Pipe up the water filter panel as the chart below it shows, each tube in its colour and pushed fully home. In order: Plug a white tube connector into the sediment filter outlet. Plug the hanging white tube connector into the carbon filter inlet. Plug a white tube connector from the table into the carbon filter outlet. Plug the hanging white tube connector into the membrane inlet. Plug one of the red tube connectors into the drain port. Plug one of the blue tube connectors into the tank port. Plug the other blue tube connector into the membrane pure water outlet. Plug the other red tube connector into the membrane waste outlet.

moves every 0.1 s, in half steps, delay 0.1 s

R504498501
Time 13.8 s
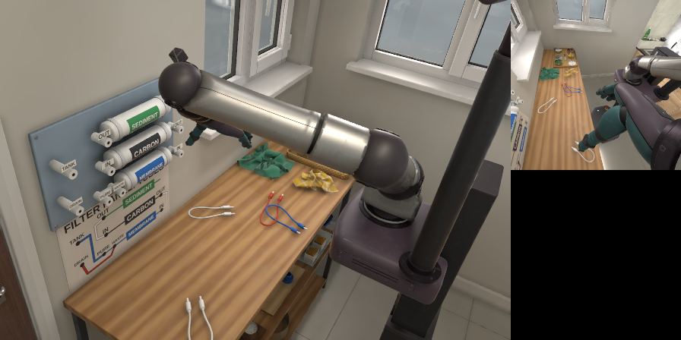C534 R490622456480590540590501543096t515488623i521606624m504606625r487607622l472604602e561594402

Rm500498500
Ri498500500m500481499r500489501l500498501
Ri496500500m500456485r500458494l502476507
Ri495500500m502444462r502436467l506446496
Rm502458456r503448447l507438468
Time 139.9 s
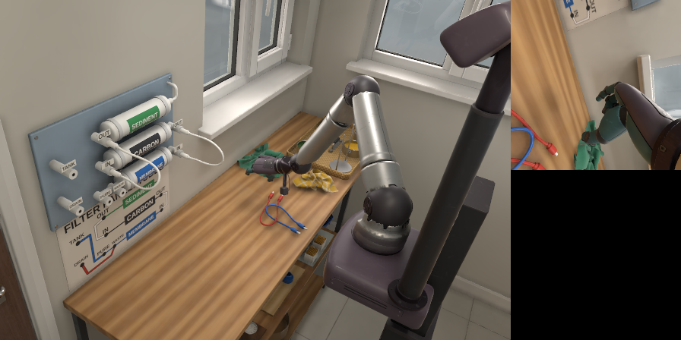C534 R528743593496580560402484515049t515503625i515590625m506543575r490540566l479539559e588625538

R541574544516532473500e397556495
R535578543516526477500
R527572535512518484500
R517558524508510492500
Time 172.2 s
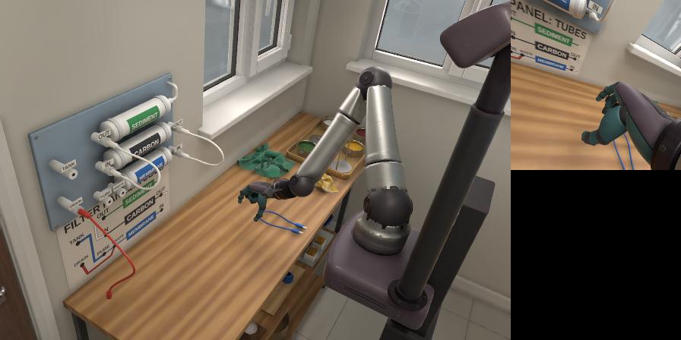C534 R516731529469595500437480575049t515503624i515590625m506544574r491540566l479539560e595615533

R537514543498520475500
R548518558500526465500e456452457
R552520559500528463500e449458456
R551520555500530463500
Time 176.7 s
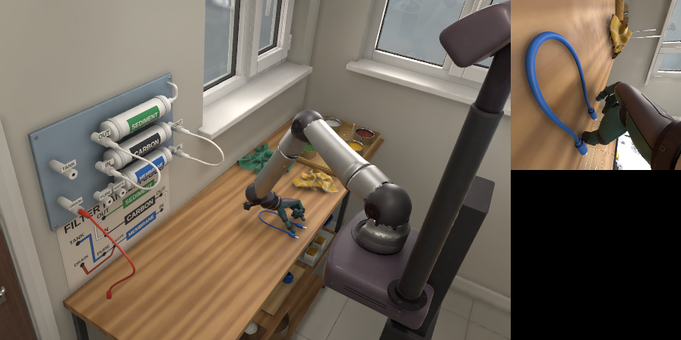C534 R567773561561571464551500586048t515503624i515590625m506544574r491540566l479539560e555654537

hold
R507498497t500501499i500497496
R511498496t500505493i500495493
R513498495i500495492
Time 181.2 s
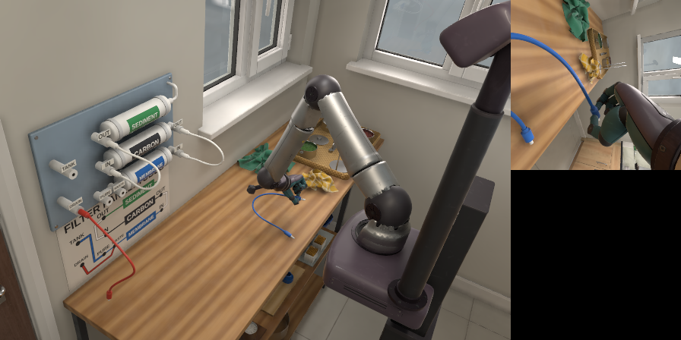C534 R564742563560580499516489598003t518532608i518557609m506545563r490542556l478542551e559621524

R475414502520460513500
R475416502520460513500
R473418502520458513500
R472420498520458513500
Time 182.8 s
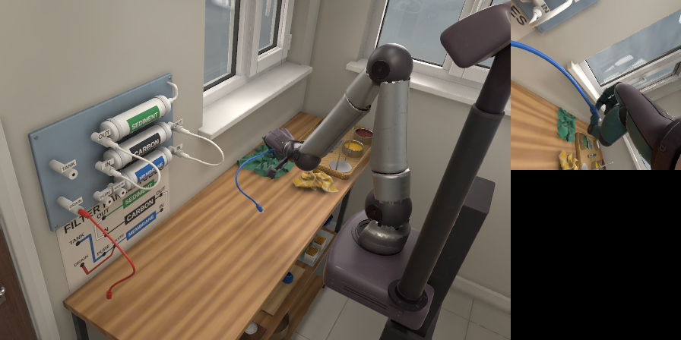C534 R531687554499575566436449558003t518533607i518557609m506545563r490542556l478542551e585583484

R429424443508454508500
R427424440508452508500
R426424438506452508500
R422424437506452508500
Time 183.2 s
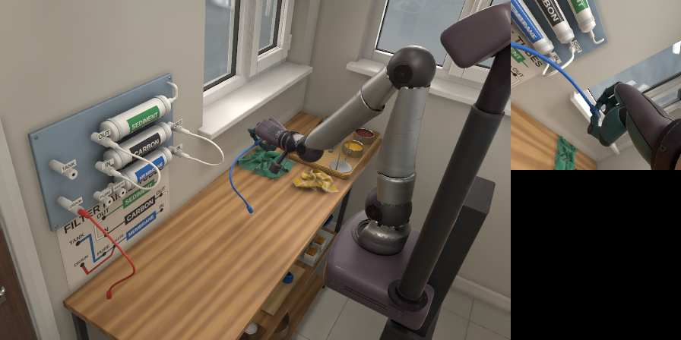C534 R517674544478571566425444536003t518533607i518557609m506545563r490542556l478542551e593580473

R436438447505462505500
R462462467
R485484486500490502500
R497496497500496502500
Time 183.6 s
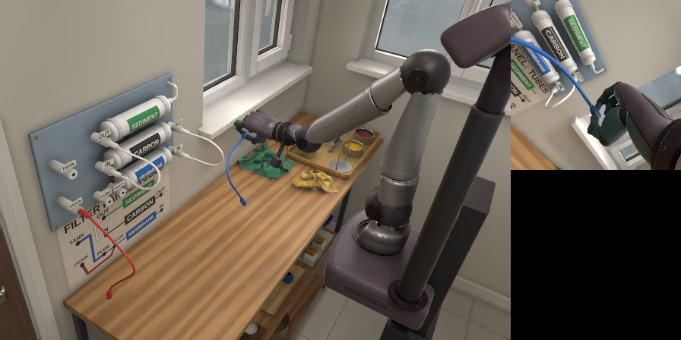C534 R507665536464569563421441519003t518533607i518557609m506545563r490542556l478542551e598580466

hold
hold
hold
R475474476502484502500
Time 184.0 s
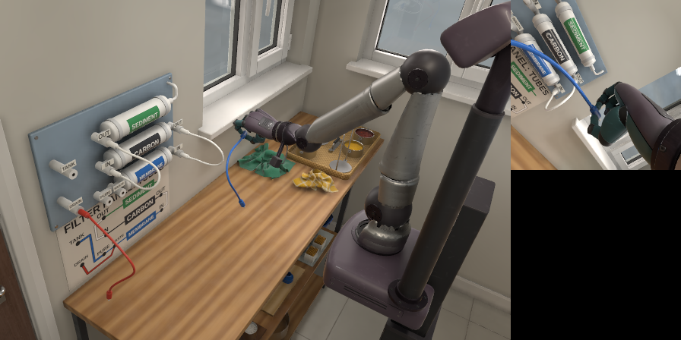C534 R506664536462569562421441518003t518533607i518557609m506545563r490542556l478542551e598580466

R445452453503470505500
R424434436503458505500
R417430430505456505500
R416430428505454505500
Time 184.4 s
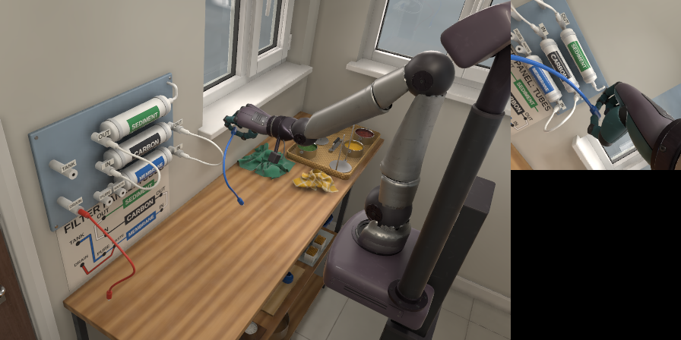C534 R497657528451567556421439503003t518533607i518557609m506545563r490542556l478542551e599579464

R414434425505454505500
R414436425505454505500
R414440425505454505500
R413442423505454505500
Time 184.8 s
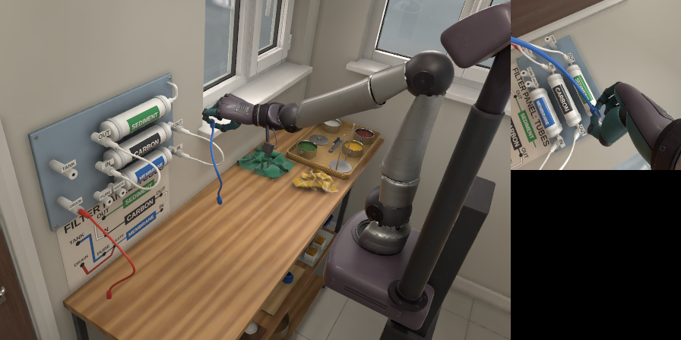C534 R481645515436564543425437480003t518533607i518557609m506545563r490542556l478542551e599579464

R411444422505454505500
R411448420507454504500
R410454418508454502500
R411460414510456500500e448512558
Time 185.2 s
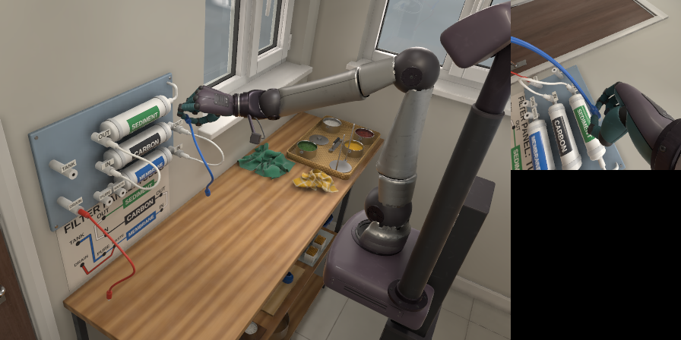C534 R465636501425561526434437459003t518533607i518557609m506545563r490542556l478542551e594580470

R411468412510456500500
R412480408513458497500
R413494406514460493500
R415514403517464487500
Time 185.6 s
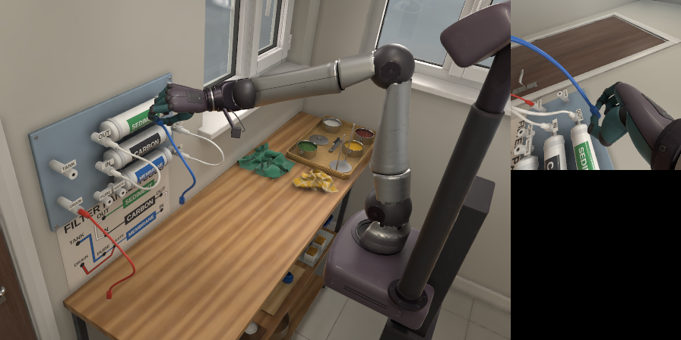C534 R448632485422561511446442439003t518533607i518557609m506545563r490542556l478542551e584582480

R422534402518468484500
R423548405519472480500
R424556411517476477500
R421556425516478477500
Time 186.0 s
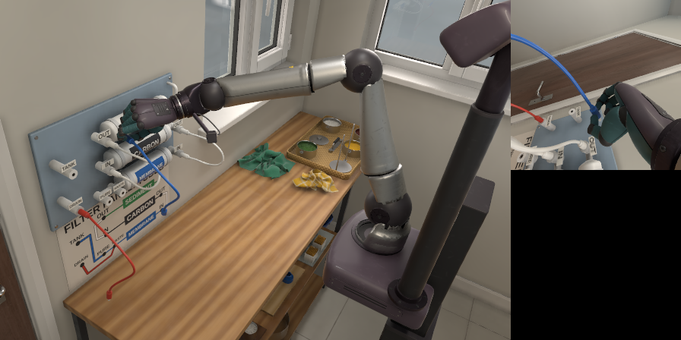C534 R434638469427568503454454424003t518533607i518557609m506545563r490542556l478542551e569588485

R423554442513482480500
R434542467509488486500
R450530485506494491500
R470516497
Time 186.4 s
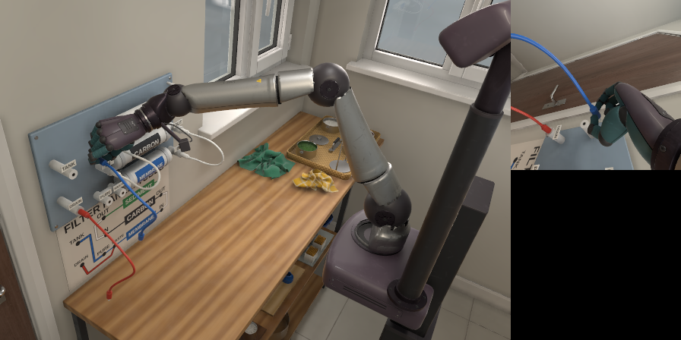C534 R421647460435576501457465417003t518533607i518557609m506545563r490542556l478542551e552596481

R484506500500498498500
R493502503
hold
hold
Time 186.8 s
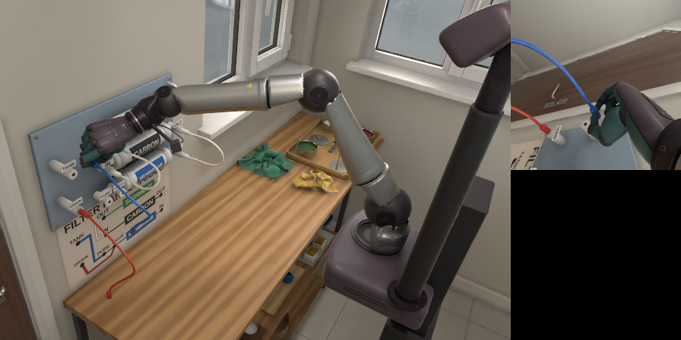C534 R417649459436577501457466416003t518533607i518557609m506545563r490542556l478542551e546600480

hold
hold
hold
hold
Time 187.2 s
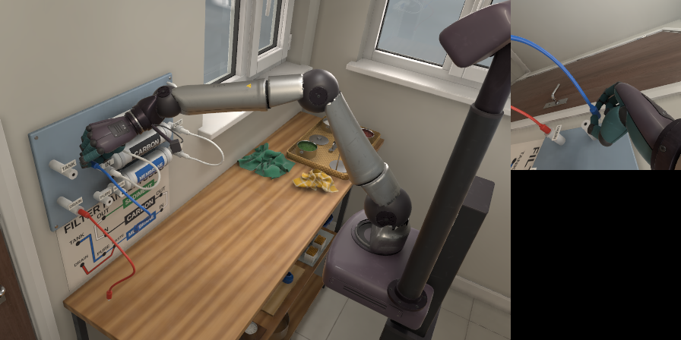C534 R417649459436577501457466416003t518533607i518557609m506545563r490542556l478542551e546600480

R505496503
hold
hold
hold
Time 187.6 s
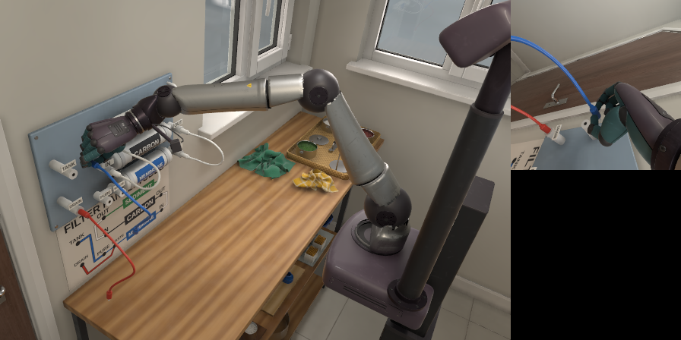C534 R417649460436577501457466416003t518533607i518557609m506545563r490542556l478542551e546600480

Rt501521487i505478482r500501500
hold
R504498501
hold
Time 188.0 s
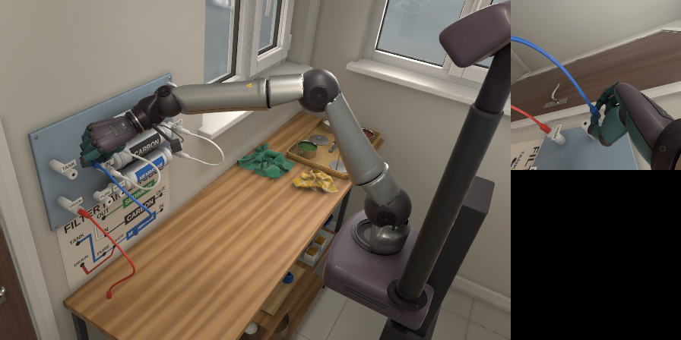C534 R417649460436577501457466416003t518533607i519557609m506545563r490543556l478542551e546600480

hold
R498512498t502520488i505479484
R493528496t501518489i504481485
R487544493498502498500t501516491i504482487
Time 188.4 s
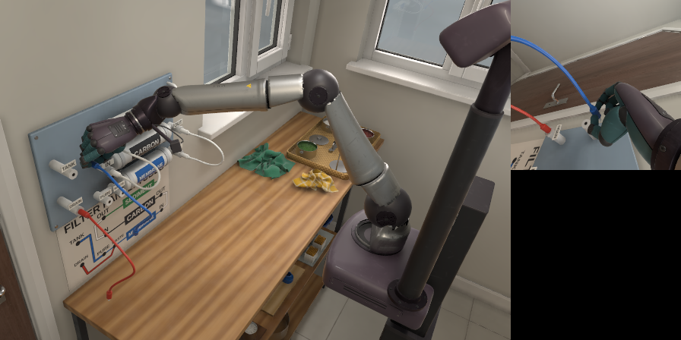C534 R417650460436577501457466416003t518533607i518557609m506545563r490543556l478542551e546600480

R483550492t501515491
R481546494498502498500t501515492i504483488
R482538496498502498500t501514492
R485524503i504484488
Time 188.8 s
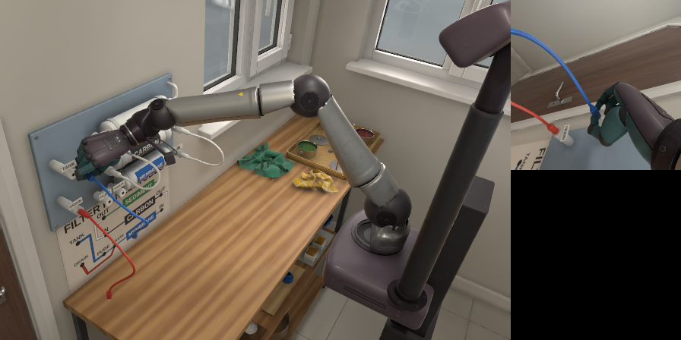C534 R413658458438578501456466417003t518533607i518557609m506545563r490543556l478542551e542604480

R488512506
R492504506t500513493
hold
hold
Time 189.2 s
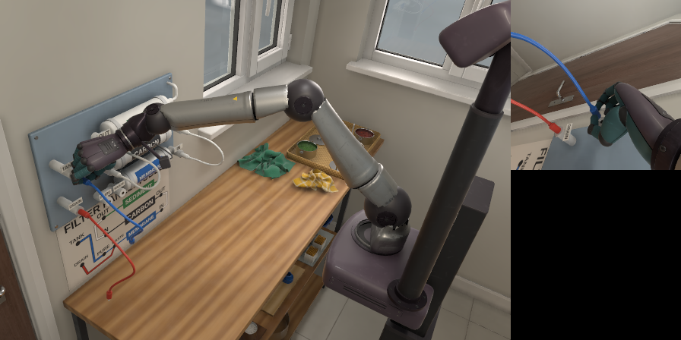C534 R411661459438578501455466417003t518533607i518557609m506545563r490543556l478542551e539607480

hold
hold
hold
hold
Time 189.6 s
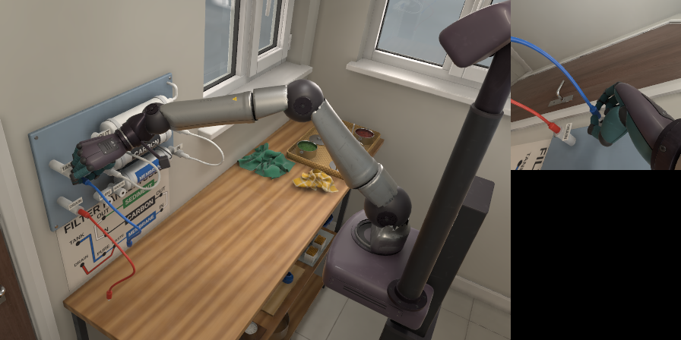C534 R411661459438578501455466417003t518533607i518557609m506545563r490543556l478542551e539607480

Ri503485489
R503496503
Re496506507
hold
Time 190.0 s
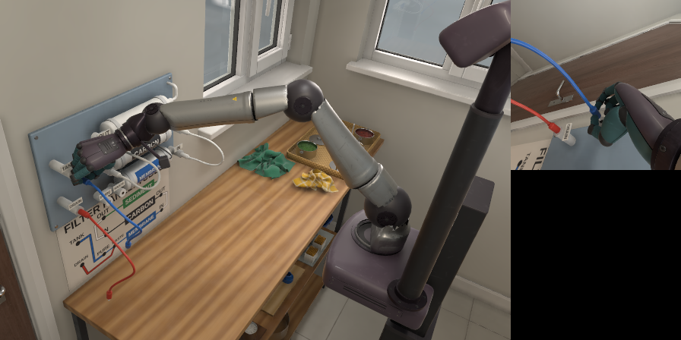C534 R411661459438578501455466417003t517533607i520557609m506545563r490543556l478542551e539607480

R504498501
hold
hold
hold
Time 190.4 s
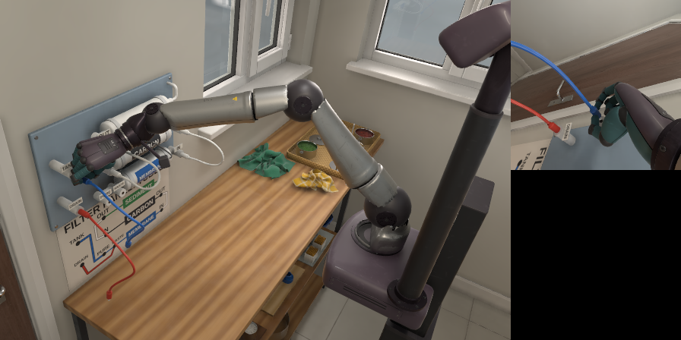C534 R411661459438578501455466417003t516533607i520557609m506545563r490543556l478542551e539607481

hold
hold
Rt502512494
R502498502
R500498502
